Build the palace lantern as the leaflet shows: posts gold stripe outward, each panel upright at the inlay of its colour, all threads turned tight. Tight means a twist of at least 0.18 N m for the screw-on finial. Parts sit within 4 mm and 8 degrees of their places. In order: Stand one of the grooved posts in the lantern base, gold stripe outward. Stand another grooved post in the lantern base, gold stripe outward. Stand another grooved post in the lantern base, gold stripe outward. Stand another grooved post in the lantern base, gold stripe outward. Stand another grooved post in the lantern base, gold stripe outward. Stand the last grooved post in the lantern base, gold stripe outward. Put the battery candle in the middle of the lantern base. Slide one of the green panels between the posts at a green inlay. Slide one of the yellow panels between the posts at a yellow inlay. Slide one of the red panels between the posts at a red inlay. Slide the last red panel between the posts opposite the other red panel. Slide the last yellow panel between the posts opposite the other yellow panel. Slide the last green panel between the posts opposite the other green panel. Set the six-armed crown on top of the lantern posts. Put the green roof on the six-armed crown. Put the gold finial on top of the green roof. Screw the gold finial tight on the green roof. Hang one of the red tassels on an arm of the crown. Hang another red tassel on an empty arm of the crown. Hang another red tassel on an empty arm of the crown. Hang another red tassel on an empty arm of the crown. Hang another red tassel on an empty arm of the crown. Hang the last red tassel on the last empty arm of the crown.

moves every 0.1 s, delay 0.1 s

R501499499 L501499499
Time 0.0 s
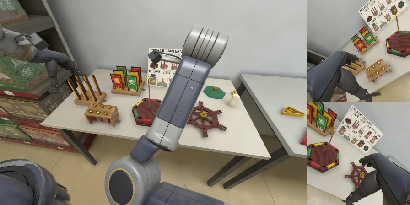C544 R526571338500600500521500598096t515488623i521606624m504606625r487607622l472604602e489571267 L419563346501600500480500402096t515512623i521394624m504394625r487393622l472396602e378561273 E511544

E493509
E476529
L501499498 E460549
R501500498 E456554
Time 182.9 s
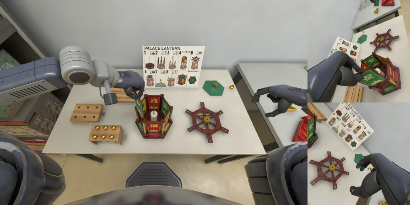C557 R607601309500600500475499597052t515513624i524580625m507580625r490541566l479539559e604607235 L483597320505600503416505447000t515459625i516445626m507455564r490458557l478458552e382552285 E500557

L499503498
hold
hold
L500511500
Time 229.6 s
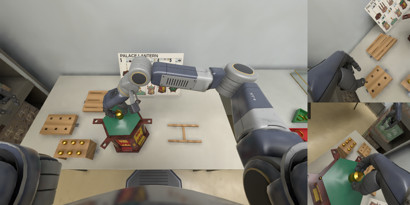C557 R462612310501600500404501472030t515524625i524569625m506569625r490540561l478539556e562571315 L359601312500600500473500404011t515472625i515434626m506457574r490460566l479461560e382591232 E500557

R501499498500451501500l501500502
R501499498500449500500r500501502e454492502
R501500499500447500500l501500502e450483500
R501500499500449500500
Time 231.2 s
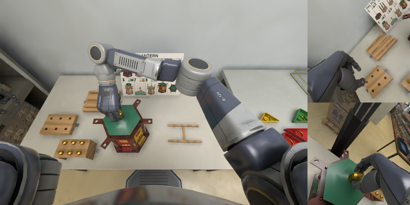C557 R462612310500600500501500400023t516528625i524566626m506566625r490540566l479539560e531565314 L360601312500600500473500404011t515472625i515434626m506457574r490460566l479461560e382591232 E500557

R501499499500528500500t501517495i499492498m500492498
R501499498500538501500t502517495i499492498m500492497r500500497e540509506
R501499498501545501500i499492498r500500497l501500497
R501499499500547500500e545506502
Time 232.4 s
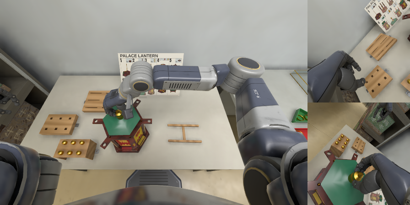C557 R462612310501600500403501524020t514529624i524564625m506564625r490540557l479540552e564572315 L359601312500600500473500404011t515472625i515434626m506457574r490460566l479461560e382591232 E500557

R500499499501547500500
R500499499501544500500
R500498500500536500500
R500498500500524499500
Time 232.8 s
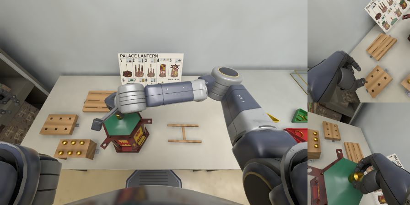C557 R462612309499600500438499578020t514529624i524564625m506564625r490542556l478541551e551575315 L359601312500600500473500404011t515472625i515434626m506457574r490460566l479461560e382591232 E500557

R500498500500511499500
Rt505516495r500501499l500501499
hold
Ri499494498m500494497
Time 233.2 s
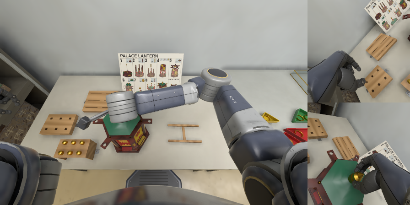C557 R462612309499600500450500587020t514529624i524564625m506564625r490542556l478542551e548575315 L359601312500600500473500404011t515472625i515434626m506457574r490460566l479461560e382591232 E500557

Rt502509498i499497499m500497499
R500499500500498499500t500501500i500499500m500499500l500499501
R500499500500494499500t499499500i500501500m500502500r500500501
R501499499500488500500t500498500i500503500m500503500
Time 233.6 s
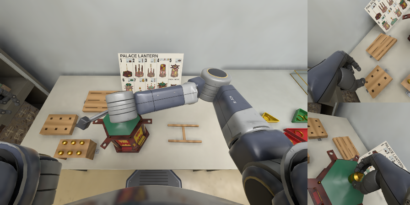C557 R462612310500600500448500586022t514527625i524564625m506564625r490543555l478542551e549575315 L359601312500600500473500404011t515472625i515434626m506457574r490460566l479461560e382591232 E500557

R501499499500480500500t500498499i500505500m500505500e519498501
R502500500500471499500i500503500
R502500500500464500500t500499500m500502500
R502500499500458500500t500499500e529484501
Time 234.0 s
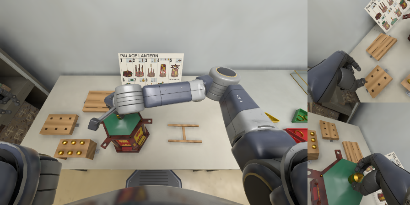C557 R462612310500600500421500562029t514524624i524568625m506569625r490543556l478541551e560574315 L360601312500600500473500404011t515472625i515434626m506457574r490460566l479461560e382591232 E500557

R502500498500455500500i500501500r500499502l501500501e524462505
R502499500500457500500r500498504l501499504e513466504
R501499501499460501500t501500500r500499503l501499503
R501499500499460501500t501501500r500497504l501498505e491509500
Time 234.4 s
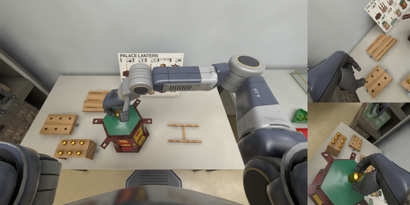C557 R462612310501600501400501501031t514523624i524569625m506569625r490541559l478540554e566564316 L359601312500600500473500404011t515472625i515434626m506457574r490460566l479461560e382591232 E500557

R501500499499458500500r500499505l500499504
R501500498500456500500l500499504
R501500498500452500500r500501503e463507501
R501500499500449500500
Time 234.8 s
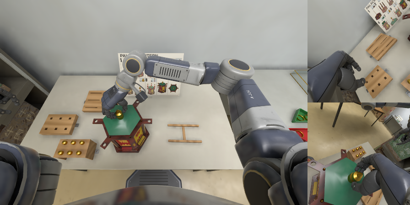C557 R462612310500600500420500440030t515524624i524569625m506569625r490540564l478539559e554568316 L359601312500600500473500404011t515472625i515434626m506457574r490460566l479461560e382591232 E500557

R501499499500447500500r500500501e447492498
R501499498500449500500
R501499498501458500500
R502500499501470499500e466488493
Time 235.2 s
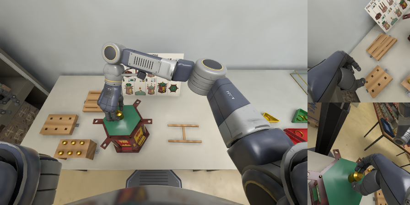C557 R462612309499600499484499401030t515524624i524569625m506569625r490540565l478539559e534566315 L360602312500600500473500404011t515472625i515434626m506457574r490460566l479461560e383591232 E500557

R502499500501484499500
hold
hold
hold
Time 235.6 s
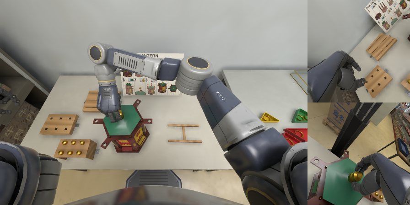C557 R462612310500600500504500400030t515524624i524569625m506569625r490540565l478539559e529563314 L360601312500600500473500404011t515472625i515434626m506457574r490460566l479461560e382591232 E500557

Rt500504500i500497500m500496500
R501500498t500505500i500496500
R502500498500503500500t500505500i500496500m500496500
R502500498500508500500t499500500i500498500m500499500
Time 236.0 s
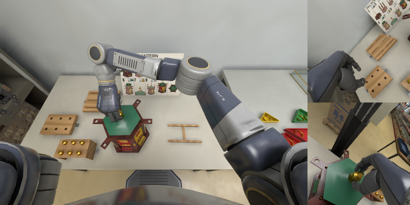C557 R462612310500600500504500400024t515527625i524566625m506566625r490540565l478539559e530563314 L360601312500600500473500404011t515472625i515434626m506457574r490460566l479461560e382591232 E500557

R502499499500518500500t501506498m500498499
R502499499500528500500t502513496i499496499m500495498r500500497l501501498
R502500499500538501500t502517495i499493498m500493497e540510506
R501499498500544501500l501501497
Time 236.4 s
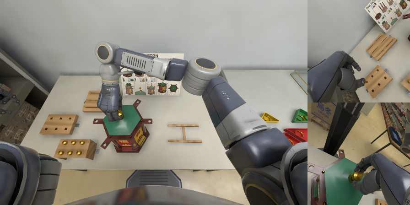C557 R463612310501600500470500404021t515529624i524565625m506565625r491540564l479539558e543567316 L360601312500600500473500404011t515472625i515434626m506457574r490460566l479461560e383591232 E500557

R501499498500546500500i499492498m500492497r500500497e544505502
R501499498500547500500l500500498
R501499498500547501500i498493498r500500497l500500498e537494499
R501499499500545501500r500500497l500500498
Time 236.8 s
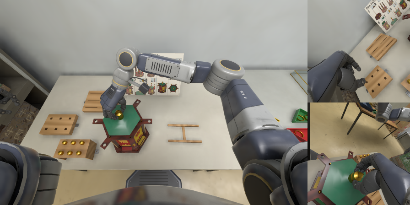C557 R462612310501600500415501447020t514529624i524564625m506564624r491540561l479540555e561567316 L360601311500600500473500404011t515472625i515434626m506457574r490460566l479461560e382591232 E500557

R501499499500543500500
R501499499500541500500r499501498l500501498e510486500
R501499498500540500500e502507499
R500499499500541501500e492529497
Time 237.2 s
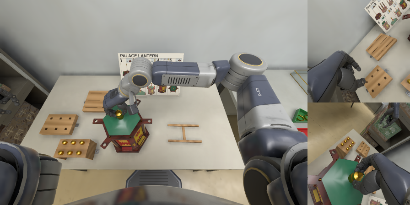C557 R463612309501600500401501516020t514529624i524564625m506564625r490541558l479541553e566564316 L359601312500600500473500404011t515472625i515434626m506457574r490460566l479461560e382591232 E500557

R500499499500544501500r500501499l500501498e480527498
R501499499500547500500
R500499499500544499500
R500499499500536499500r500501499e464498501
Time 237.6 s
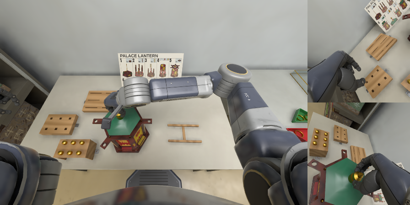C557 R462612309500600500427500568020t514529624i524564625m506564625r490541557l478542551e555571316 L359601312500600500473500404011t515472625i515434626m506457574r490460566l479461560e382591232 E500557

R501498500501526500500
R501499500501513500500
hold
hold
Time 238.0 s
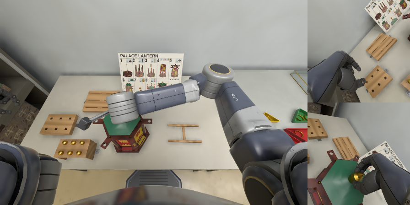C557 R462612309499600500451499587020t514529624i523564625m506564625r490542556l478542551e549571316 L360601312500600500473500404011t515472625i515434626m506457574r490460566l479461560e382591232 E500557

hold
R501499500500499499500t502510498i500496499m500496499
R501499500500496499500t500502500i500499500m500499500
R501499499500490500500t500499500i500501500m500501500
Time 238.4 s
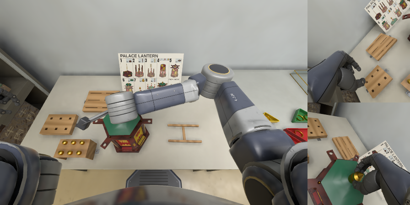C557 R462612310500600500450500586021t514528624i524564625m506564625r490542556l478542551e549571316 L360601312500600500473500404011t515472625i515434626m506457574r490460566l479461560e382591232 E500557

R501499499500483500500t500498500i500503500m500503500
R502499499500474500500i500503500m500503500e524497500
R502499499500467500500
R502500499500461500500t499499499e529486500
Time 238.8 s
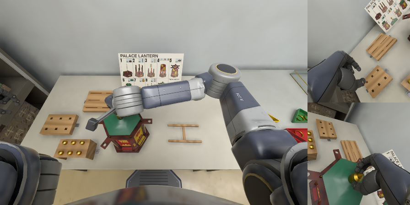C557 R462612310500600500425500566026t515526624i524567625m506567625r490542556l478542551e559571316 L360602312500600500473500404011t515472625i515434626m506457574r490460566l479461560e382591232 E500557

R501501498499457500500e524467502
R501500499499458501500t500499500i500501500m500501500r500500503l500499503e517465502
R501498500500461501500r500499504
R501498500500462501500i500501500m500501500r500497504l501498506e497508500
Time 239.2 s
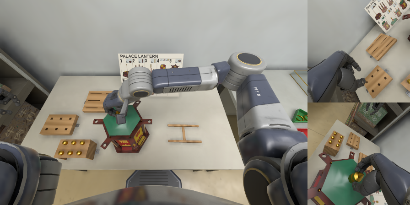C557 R462612310501600501401501510028t514525624i524568625m506568625r490542558l478541552e566560316 L359602312500600500473500404011t515472625i515434626m506457574r490460566l479461560e382592232 E500557

R501499499499460500500i500501500m500501500r500499505l500499503
R502500499499457500500t501500500r500500504l500500503
R501500498500454500500r500501503l500500502e469513501
R501501498500450500500r500500502
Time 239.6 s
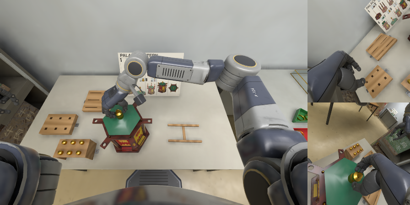C557 R462611310500600500414500450029t515525624i524569625m506569625r490541563l478540557e557566317 L359601312500600500473500404011t515472625i515434626m506457574r490460566l479461560e382591232 E500557

R501500499500448500500r500500502l500500502e451499499
R501500499500447500500
R501499499501452500500l501500501e448487494
R501500498501463500500l501499501
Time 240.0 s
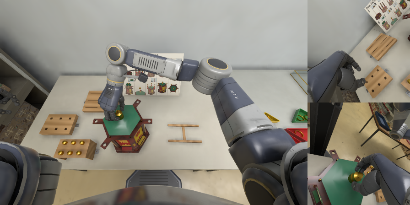C557 R462612309500600499474499403029t515525624i524569625m506569625r490541565l478540559e536565315 L360601312500600500473500404011t515472625i515434626m506457574r490460566l479461560e382591232 E500557

R502499499501476500500
R502499499500489500500
hold
hold
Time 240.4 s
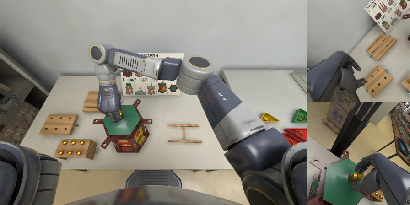C557 R463612309499600499504499400029t515525624i524569625m506569625r490541566l479539560e530563314 L360601312500600500473500404011t515472625i515434626m506457574r490460566l479461560e382591232 E500557

hold
R501500499
hold
R502500499
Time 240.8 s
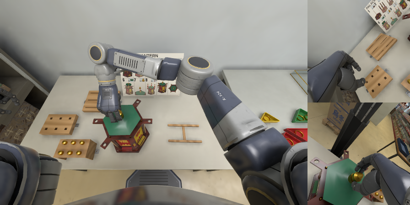C557 R463612309500600500504500400029t515525624i524569625m506569625r490541566l479539560e530563314 L360601312500600500473500404011t515472625i515434626m506457574r490460566l479461560e382591232 E500557

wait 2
R501500499
hold
Rt500502500i500497500m500497500
Rt500504500i500496500m500496500
